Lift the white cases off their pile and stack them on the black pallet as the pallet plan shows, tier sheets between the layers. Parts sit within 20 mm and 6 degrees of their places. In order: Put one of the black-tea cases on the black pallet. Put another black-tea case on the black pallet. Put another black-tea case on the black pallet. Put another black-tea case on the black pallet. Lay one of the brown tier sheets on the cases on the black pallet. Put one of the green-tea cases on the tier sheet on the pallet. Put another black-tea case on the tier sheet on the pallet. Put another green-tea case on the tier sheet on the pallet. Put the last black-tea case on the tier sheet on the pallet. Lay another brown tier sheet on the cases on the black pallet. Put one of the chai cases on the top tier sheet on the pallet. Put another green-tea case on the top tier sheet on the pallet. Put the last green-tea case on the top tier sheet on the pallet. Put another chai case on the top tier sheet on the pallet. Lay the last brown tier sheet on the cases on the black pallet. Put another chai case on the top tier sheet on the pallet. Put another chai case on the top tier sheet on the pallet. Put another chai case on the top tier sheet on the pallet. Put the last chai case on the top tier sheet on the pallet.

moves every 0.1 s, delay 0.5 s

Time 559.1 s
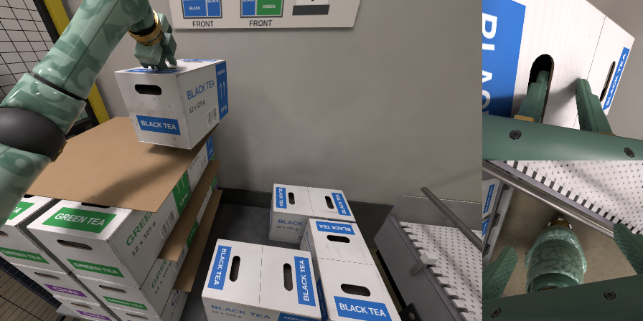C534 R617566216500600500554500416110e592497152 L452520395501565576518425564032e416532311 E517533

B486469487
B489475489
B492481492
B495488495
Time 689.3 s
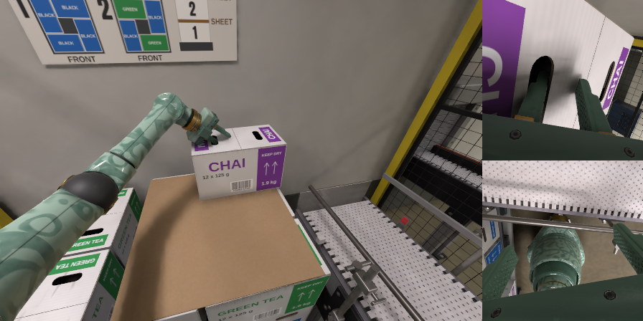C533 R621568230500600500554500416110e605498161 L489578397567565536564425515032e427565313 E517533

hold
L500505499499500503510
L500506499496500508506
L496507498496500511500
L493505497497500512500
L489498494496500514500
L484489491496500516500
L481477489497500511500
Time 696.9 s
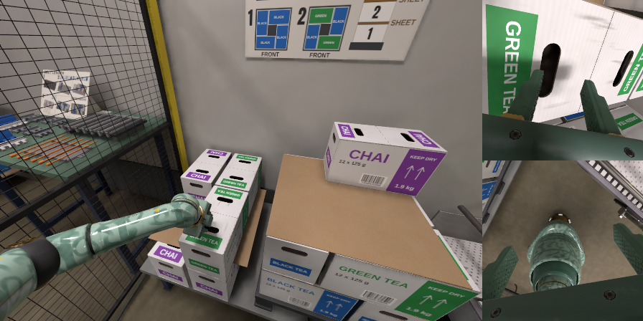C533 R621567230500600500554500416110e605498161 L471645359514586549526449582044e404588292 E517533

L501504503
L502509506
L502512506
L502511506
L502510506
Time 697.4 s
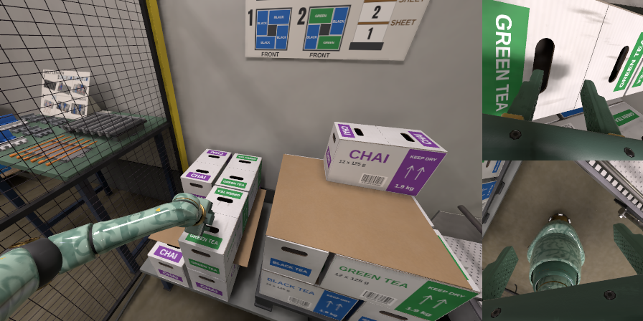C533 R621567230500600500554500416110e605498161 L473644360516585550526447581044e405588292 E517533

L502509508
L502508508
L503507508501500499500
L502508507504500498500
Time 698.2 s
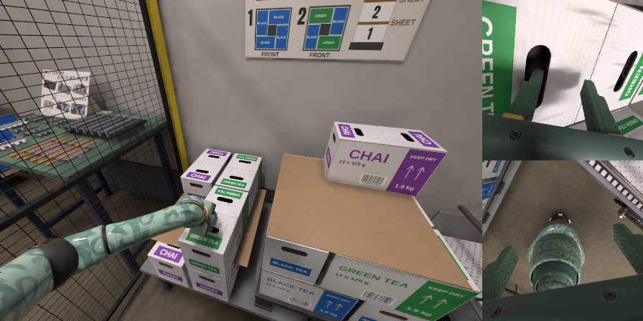C533 R621567230500600500554500416110e605498161 L474651365516585550526447581044e410591293 E517533

L501498500512501496496
L500499500507501498500
L500498501504500499496
hold
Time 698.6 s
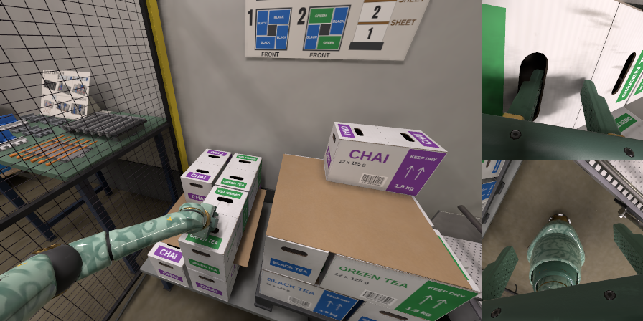C533 R621567230500600500554500416110e605498161 L475655368518579559524438575044e411594291 E517533

L500497502503500499496
hold
L500496502503500499496
hold
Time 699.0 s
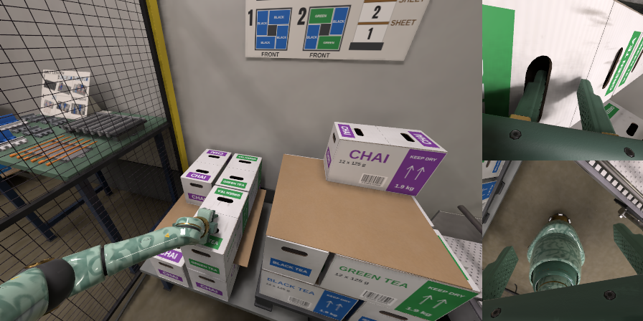C533 R621567230500600500553500416110e605498161 L476655369522568570520427565036e409597287 E517533

hold
L500489501
L500481500
L499471497503500500500
L499463494
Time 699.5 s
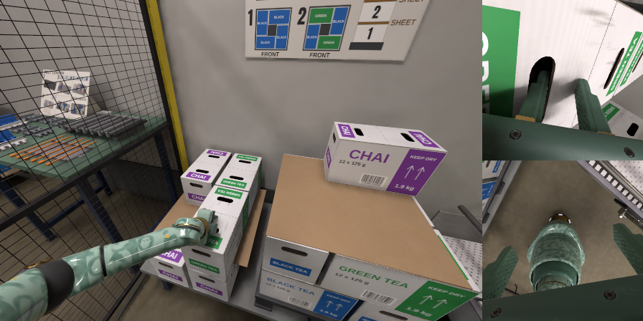C533 R621567230500600500554500416110e605498161 L475655368522568570520427565031e409597286 E517533

L498457492
L498449490
L499445491506500497500
L502442494
L503439497508499497500
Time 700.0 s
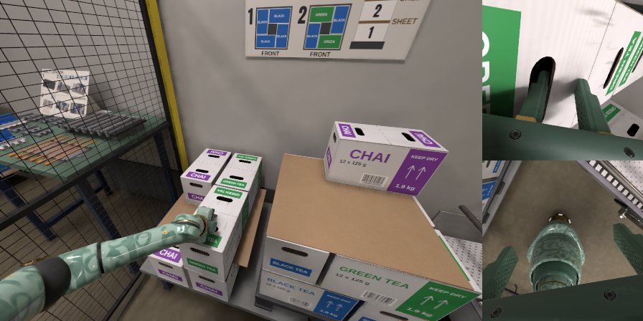C534 R621567230500600500553500416110e605498160 L475652366521571567522430568030e407595286 E517533

L503437499
L504434500507499497500e497484510
L505434501507498497500e500484513
L505434501507498497500e504484514
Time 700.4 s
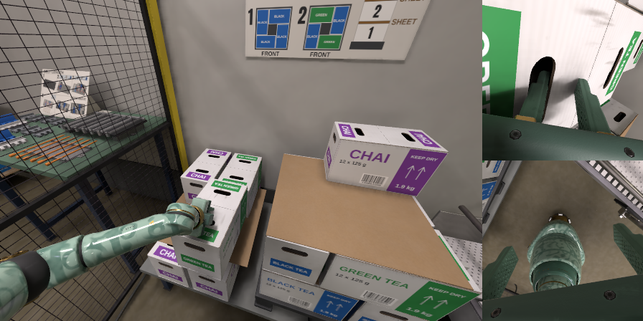C534 R622567230500600500553500416110e605498160 L474635362520571567522430568030e401590287 E517533

L506435502507498497500e506484515
L508434503507498496500e510483517
L508435504508497498500e514481519
L509437505508497498500e516480519
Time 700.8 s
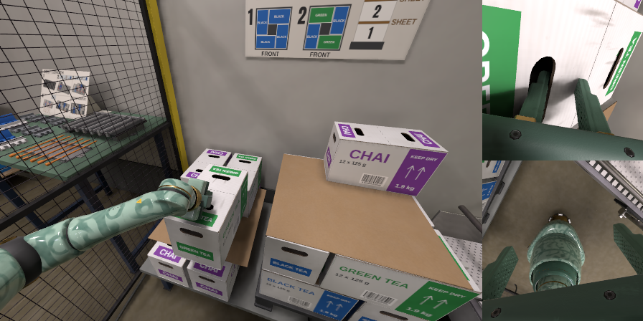C534 R622567230500600500554500416110e605498160 L475613360519571568520430568030e400584291 E517533

L509442505507497497500e516481517
L508454503506498497500e513485512
L505466502506498498500e509489508
L503478500e503496503
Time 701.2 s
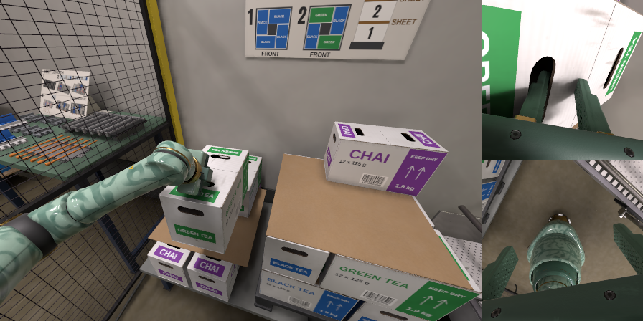C534 R621567230500600500553500416110e605498160 L476592361517571568518430569030e404576299 E517533

Le499499500
hold
L499492498504499499500
hold
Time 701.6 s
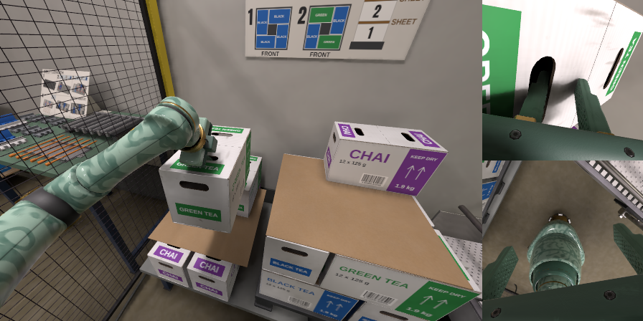C534 R621567230500600500554500416110e605498160 L480570363514570570514429569030e412567307 E517533

B500501499
B502506493
B505515480
B509526465
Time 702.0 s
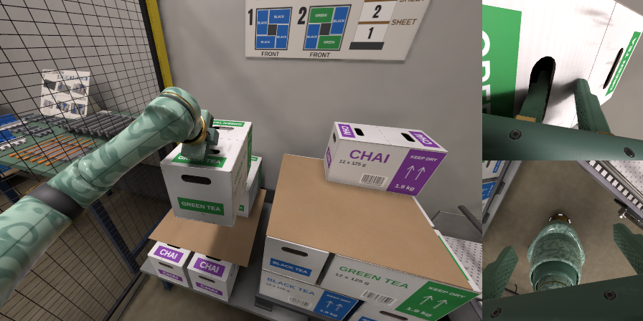C534 R622567230500600500554500416110e605498160 L481566364514569571513427568030e414566308 E517533

L499494499505500499506 B514536452
L499494498505500499500 B518545441
L499495498505501499500 B520551433
L500494498 B522554428
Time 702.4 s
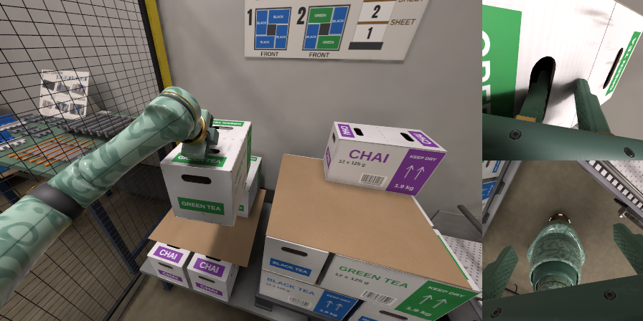C533 R621568230500600500554500416110e605498161 L481566364513569571513428568030e414566309 E517533

B523555426
L501493498504500500500 B522554427
B520550432
B518544441
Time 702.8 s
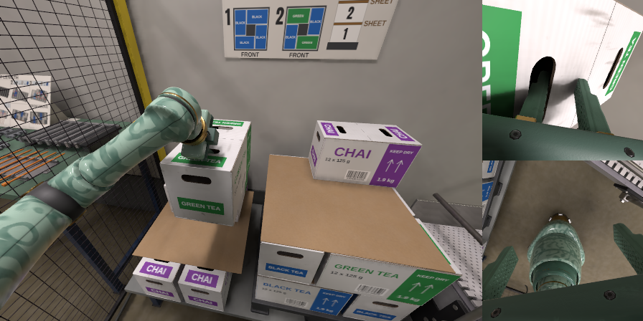C533 R622568230500600500554500416110e602498160 L481566364513568572513427567030e414566312 E517533

L499492496503499501500 B514537452
L500492497505499500500 B510528464
L501492497506500499500 B506516478
hold
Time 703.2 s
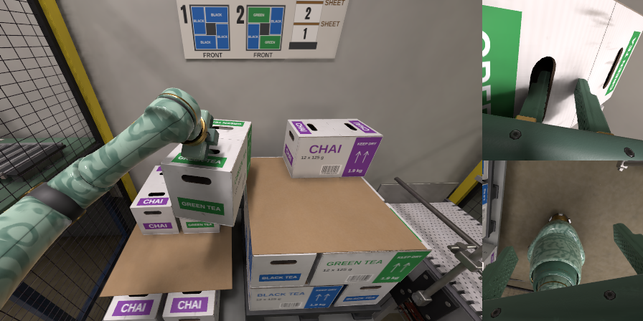C534 R622567230500600500553500416110e602498159 L481566364514568572513427567030e414567312 E517533

hold
L500492496
hold
hold
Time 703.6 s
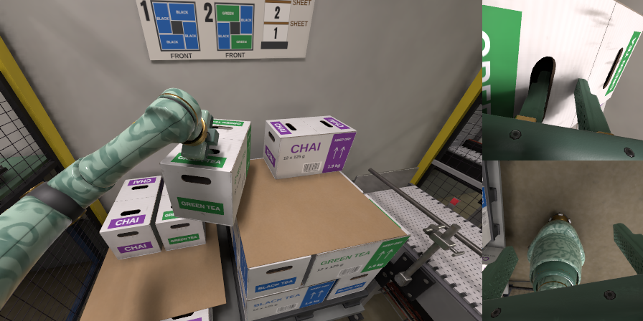C534 R622567230500600500553500416110e606498160 L481566364513567573513426566030e414566308 E517533

hold
hold
hold
hold
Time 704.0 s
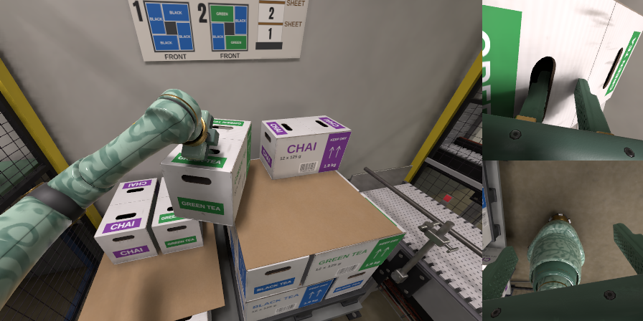C533 R621568230500600500554500416110e605498161 L481566364513567573513426566030e413567308 E517533

hold
L503488498504499499500
L506482500504498499500
L512474506504496499500
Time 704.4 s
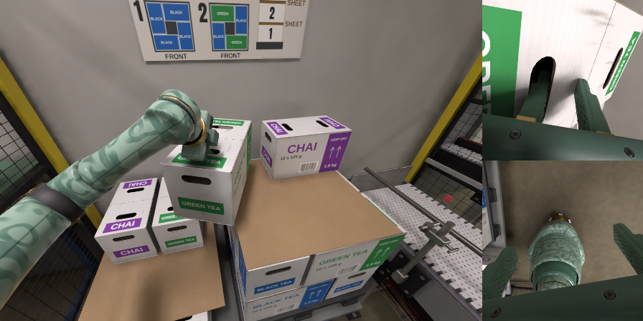C534 R621568230500600500554500416110e605498161 L481566364514567573513425565030e413567308 E517533

L518471512506493498500
L525478517506490498500
L531489521505488498500
L534502524503487499500
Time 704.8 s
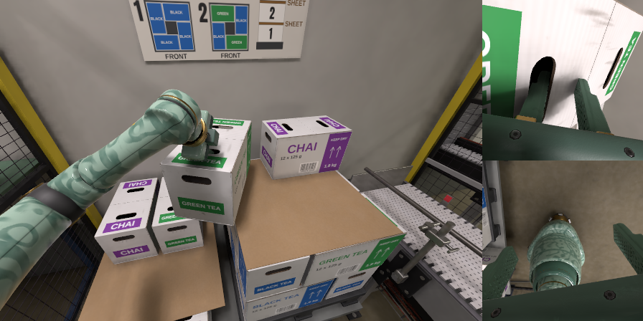C534 R622568230500600500554500416110e605498160 L481566364513567573512426566030e414566308 E517533

L533509524502487499500
L529513521503488500500
L523513516503490500500
L515511509502493501500
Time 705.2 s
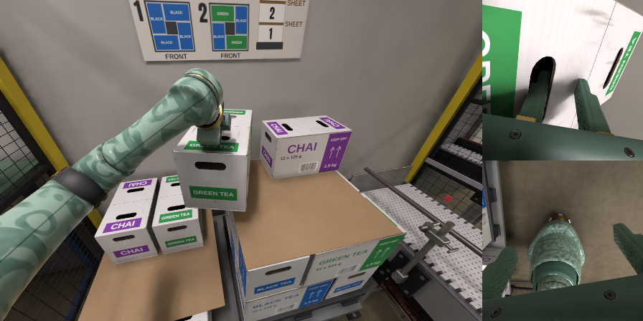C534 R622568230500600500554500416110e605498161 L488558370504566575505425566030e427560314 E517533

L509507504502496501500
L504500500
hold
hold
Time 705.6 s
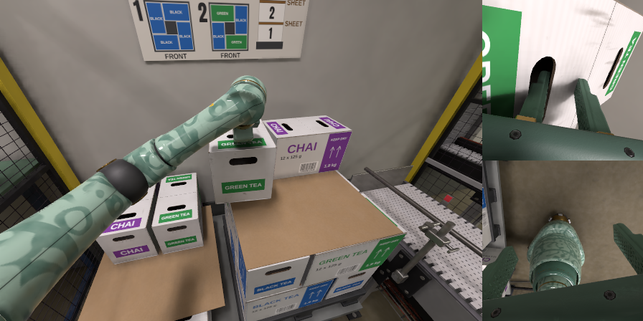C534 R621568230500600500554500416110e605498160 L502564382490566575489425565030e446559316 E517533

L500493497504500502500
hold
L500493497504500502500
hold
